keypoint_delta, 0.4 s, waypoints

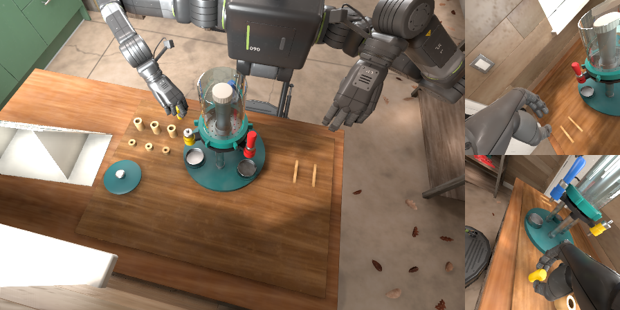R -180 701 528, 0 100 0, 75 0 -66, 20, tips 15 28 124, 24 63 126, 7 64 125, -10 40 66, -21 39 59. L 240 474 338, 0 100 0, 49 0 87, 20, tips 15 -29 124, 24 -64 125, 6 -64 126, -10 -41 66, -21 -39 60. Base. Camera 755, 1 89 45, 100 -1 0

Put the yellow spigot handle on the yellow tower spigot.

R500500500513500489487500512t501505499i499495499m500497499r500500499l500500500 L500500500503500504498500496t500500501i500498500m499499500r500500499l500500500 B500500500
